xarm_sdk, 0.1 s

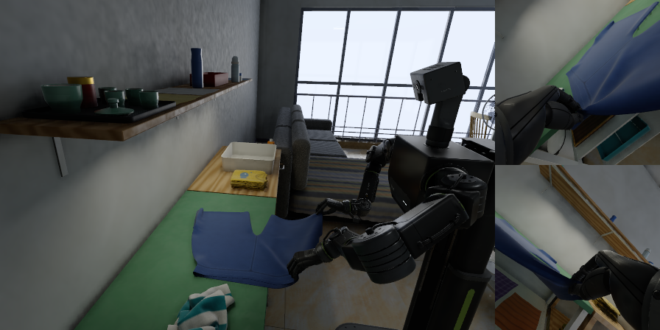R 342 -277 838, 75 -1 -66, 66 -1 75, 0, tips 12 32 105, 19 42 106, 4 42 106, -10 38 103, -23 40 92. L 443 141 832, 17 0 -99, -99 0 -17, 0, tips 13 -45 102, 18 -55 106, 4 -55 104, -11 -49 102, -23 -51 92. Base. Camera 514 910 1500, 14 -93 -35, -99 -15 2
right.set_servo_cartesian([342.0, -277.0, 837.7, 131.6, 0.1, 89.4])
right.set_gripper_position(0)
right.move_thumb(11.8, 32.5, 105.0)
right.move_index(18.8, 42.5, 105.7)
right.move_middle(3.6, 42.4, 106.2)
right.move_ring(-10.4, 38.2, 102.5)
right.move_little(-22.7, 39.7, 92.2)
left.set_servo_cartesian([443.2, 141.2, 832.0, -170.2, -0.1, -90.2])
left.set_gripper_position(0)
left.move_thumb(13.4, -45.2, 101.8)
left.move_index(18.0, -55.2, 106.1)
left.move_middle(4.0, -55.0, 103.9)
left.move_ring(-10.8, -49.2, 101.9)
left.move_little(-22.8, -51.4, 92.1)
base.move(0.0, 0.0, 0.0)

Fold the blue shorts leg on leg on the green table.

right.set_servo_cartesian([359.6, -277.0, 871.2, 136.8, 0.0, 89.9])
right.set_gripper_position(3)
right.move_thumb(20.5, 76.8, 72.8)
right.move_index(13.8, 15.7, 89.7)
right.move_middle(5.2, 27.4, 96.5)
right.move_ring(-10.4, 38.1, 102.5)
left.set_servo_cartesian([451.5, 142.1, 847.4, -171.4, 0.0, -90.1])
left.move_thumb(19.3, -77.9, 75.7)
left.move_index(16.4, -27.0, 93.7)
left.move_middle(4.2, -46.5, 99.9)
left.move_ring(-10.8, -49.1, 101.9)
left.move_little(-22.7, -51.4, 92.1)
base.move(0.1, 0.0, 0.0)
